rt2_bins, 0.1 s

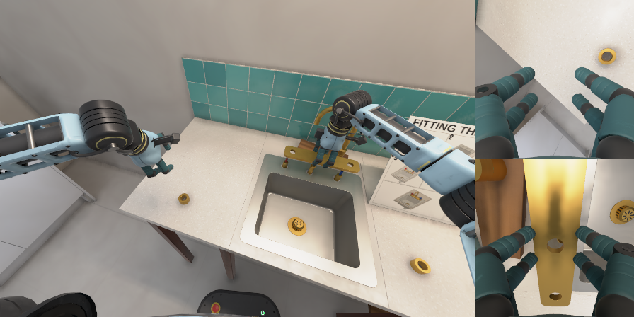R 577 -262 969, 7 -1 -100, -97 24 -7, 44, tips 18 -29 131, 19 31 130, -19 31 130, -19 -30 131. L 454 253 1057, 46 3 -89, -84 -30 -44, 44, tips 19 30 131, 19 -30 131, -19 -30 131, -19 30 131. Base. Head 4 49. Camera 133 6 1444, 66 5 -75, 8 -100 0

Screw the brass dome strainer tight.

0 127 130 123 128 129 128 189 128 128 128 128 128 128 128 128 128 128 128 128 128 128 128 128 128 128 154 128 128 128 128 128 128 128 128 128 128 128 128 128 128 128 128 128
